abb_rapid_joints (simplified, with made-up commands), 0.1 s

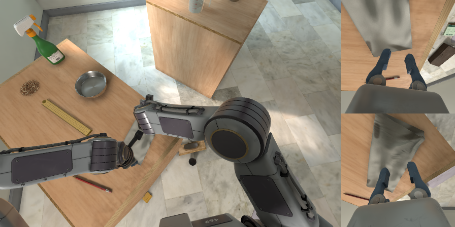R joints 123 -17 42 83 30 -31 15, 400 46 925, 9 9 -99, 5 -100 -8, 40. L joints 122 24 53 130 54 -9 -51, 285 134 917, 0 -1 -100, -87 -49 1, 31. Torso joints 487. Base. Camera 215 -11 1504, 36 -7 -93, -19 -98 0
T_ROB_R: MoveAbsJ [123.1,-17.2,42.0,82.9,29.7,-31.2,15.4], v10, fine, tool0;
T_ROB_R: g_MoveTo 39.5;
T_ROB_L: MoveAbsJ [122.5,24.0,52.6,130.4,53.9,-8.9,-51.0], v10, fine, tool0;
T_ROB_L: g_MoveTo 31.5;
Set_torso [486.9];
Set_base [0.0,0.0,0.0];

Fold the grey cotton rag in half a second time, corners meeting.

T_ROB_R: MoveAbsJ [126.5,-16.7,46.4,94.4,26.8,-20.8,6.9], v500, fine, tool0;
T_ROB_R: g_MoveTo 31.6;
T_ROB_L: MoveAbsJ [123.6,26.5,50.0,129.3,54.1,-9.5,-75.5], v150, fine, tool0;
